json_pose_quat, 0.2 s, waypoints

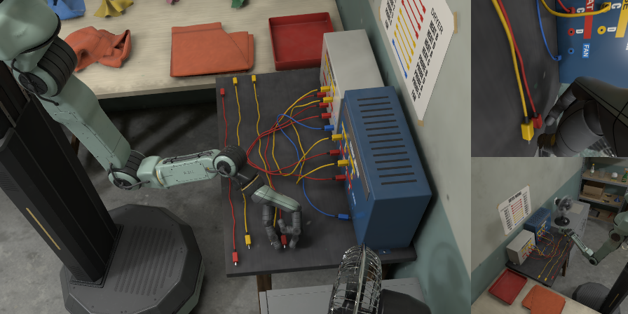R 657 -162 27, 17 -74 -65, 97 24 -1, 8, tips 20 37 149, 21 75 151, 8 53 90, -13 49 80. Base. Camera 713 -761 1222, -16 58 -80, 98 17 -7
{"arm": {"position": [0.657, -0.162, 0.027], "rotation": [0.327, 0.558, 0.716, -0.264], "gripper": 0.008, "thumb": [0.020, 0.037, 0.149], "index": [0.021, 0.075, 0.151], "middle": [0.008, 0.053, 0.090], "ring": [-0.013, 0.049, 0.080]}, "base": [0.000, 0.000, 0.000]}

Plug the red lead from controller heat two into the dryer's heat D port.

{"arm": {"position": [0.656, -0.161, 0.019], "rotation": [0.328, 0.560, 0.714, -0.265], "index": [0.020, 0.075, 0.150], "middle": [0.008, 0.052, 0.089], "ring": [-0.013, 0.049, 0.079]}}
